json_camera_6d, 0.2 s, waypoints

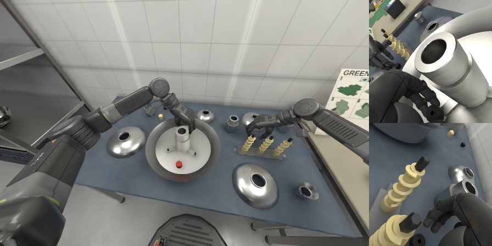R 353 63 611, 3 67 74, -91 -29 30, 33, tips 15 23 125, 24 71 125, 6 71 125, -10 40 66, -22 39 59. L 2 35 567, 3 67 74, -93 -25 27, 13, tips 17 -33 124, 25 -64 126, 4 -59 125, -10 -43 55, -22 -42 51. Base. Head 10 39. Camera 553, -3 -67 -74
{"right": {"position": [0.353, 0.063, 0.611], "rotation": [-0.418, 0.682, -0.599, -0.908, -0.294, 0.299], "gripper": 0.033, "thumb": [0.015, 0.023, 0.125], "index": [0.024, 0.071, 0.125], "middle": [0.006, 0.071, 0.125], "ring": [-0.010, 0.040, 0.066], "little": [-0.022, 0.039, 0.059]}, "left": {"position": [0.002, 0.035, 0.567], "rotation": [-0.366, 0.701, -0.612, -0.930, -0.251, 0.268], "gripper": 0.013, "thumb": [0.017, -0.033, 0.124], "index": [0.025, -0.064, 0.126], "middle": [0.004, -0.059, 0.125], "ring": [-0.010, -0.043, 0.055], "little": [-0.022, -0.042, 0.051]}, "base": [0.000, 0.000, 0.000], "head": [0.175, 0.682]}

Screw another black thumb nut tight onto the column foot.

{"right": {"position": [0.353, 0.071, 0.619], "rotation": [-0.418, 0.682, -0.599, -0.908, -0.294, 0.299], "gripper": 0.033, "thumb": [0.015, 0.023, 0.125], "index": [0.024, 0.071, 0.125], "middle": [0.007, 0.070, 0.126], "ring": [-0.010, 0.041, 0.065], "little": [-0.021, 0.040, 0.059]}, "left": {"position": [0.002, 0.036, 0.567], "rotation": [-0.374, 0.698, -0.611, -0.927, -0.257, 0.273], "gripper": 0.000, "thumb": [0.008, -0.062, 0.111], "index": [0.021, -0.046, 0.119], "middle": [0.005, -0.047, 0.119], "ring": [-0.010, -0.043, 0.056], "little": [-0.021, -0.041, 0.051]}, "base": [0.000, 0.000, 0.000], "head": [0.175, 0.682]}
